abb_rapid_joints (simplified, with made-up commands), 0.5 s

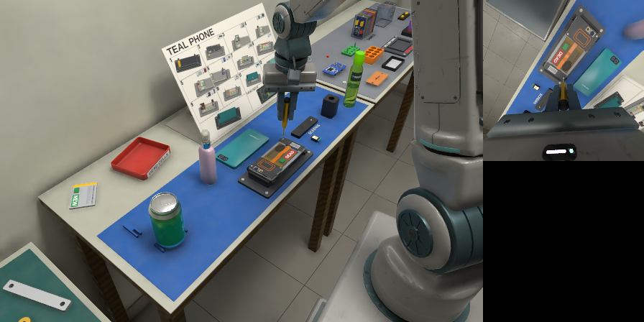R joints 40 21 9 113 -4 46 -156, 436 -241 851, 0 1 -100, 81 59 1, 14. Torso joints 403. Base. Camera 120 431 1359, 41 -62 -67, -84 -55 0
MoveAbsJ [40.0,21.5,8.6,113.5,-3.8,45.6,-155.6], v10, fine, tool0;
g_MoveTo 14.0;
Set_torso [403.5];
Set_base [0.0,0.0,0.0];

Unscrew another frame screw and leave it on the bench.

MoveAbsJ [33.2,20.8,0.7,113.5,0.0,45.6,-120.9], v80, fine, tool0;
g_MoveTo 0.0;
Set_base [0.1,0.0,0.0];
